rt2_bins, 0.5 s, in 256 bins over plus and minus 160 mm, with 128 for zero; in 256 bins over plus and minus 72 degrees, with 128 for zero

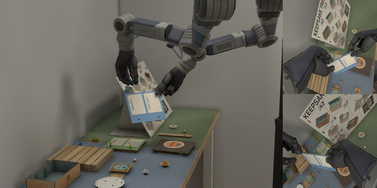R 505 -81 212, 10 84 -53, 69 -44 -57, 0, tips 15 41 124, 24 53 125, 6 52 125, -10 40 58, -21 40 52. L 556 -2 275, -44 9 -90, -78 45 43, 12, tips 15 -33 124, 21 -60 125, 4 -60 125, -13 -61 122, -27 -63 109. Base. Camera -597 1442 678, 60 -77 -24, -79 -61 -2

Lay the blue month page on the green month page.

0 136 150 107 144 151 108 255 128 128 128 128 128 128 128 128 128 128 129 127 128 129 127 115 206 138 117 101 130 222 128 128 128 128 127 128 128 128 128 128 128 128 128 128 128 128 128 128
